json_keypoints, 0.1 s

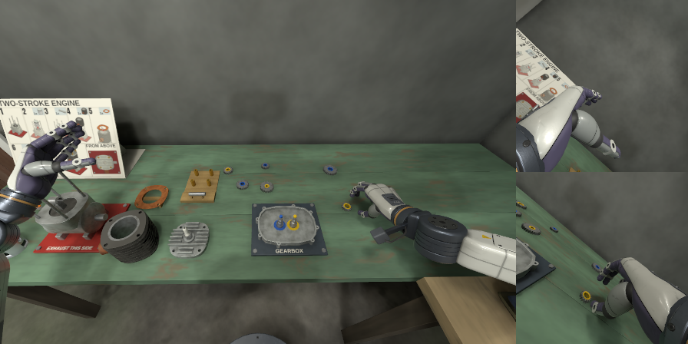R 481 -317 73, 45 6 -89, 88 14 45, 41, tips 15 19 125, 24 75 125, 7 75 125, -10 40 66, -22 39 60. L 486 399 300, 61 -78 11, -73 -61 -31, 96, tips 15 12 123, 21 -106 124, 4 -106 125, -13 -107 122, -28 -104 102. Base. Camera 131 -1 553, 71 -1 -70, -1 -100 0
{"right": {"points": [427.2, -325.1, 179.5, 454.1, -321.5, 58.7, 508.0, -313.2, 86.4], "thumb": [15.2, 18.6, 124.7], "index": [23.8, 74.7, 124.9], "middle": [6.5, 74.9, 125.3], "ring": [-10.1, 40.4, 65.9], "little": [-21.6, 39.5, 59.8]}, "left": {"points": [412.8, 493.0, 286.2, 443.8, 363.4, 281.8, 528.3, 434.4, 317.5], "thumb": [15.0, 12.0, 123.1], "index": [21.1, -105.6, 124.2], "middle": [4.0, -106.2, 125.3], "ring": [-12.6, -106.9, 121.5], "little": [-28.1, -104.4, 102.2]}, "base": [0.0, 0.0, 0.000]}

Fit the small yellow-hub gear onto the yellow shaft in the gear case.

{"right": {"points": [454.7, -322.7, 173.9, 465.4, -321.1, 50.5, 522.7, -312.4, 70.9], "thumb": [15.2, 17.9, 124.8], "index": [23.8, 74.8, 124.9], "middle": [6.6, 75.4, 125.2], "ring": [-10.2, 39.9, 66.7], "little": [-21.4, 39.5, 60.0]}, "left": {"points": [413.1, 492.9, 286.0, 444.1, 363.4, 281.6, 528.6, 434.3, 317.3]}, "base": [0.0, -0.1, 0.000]}
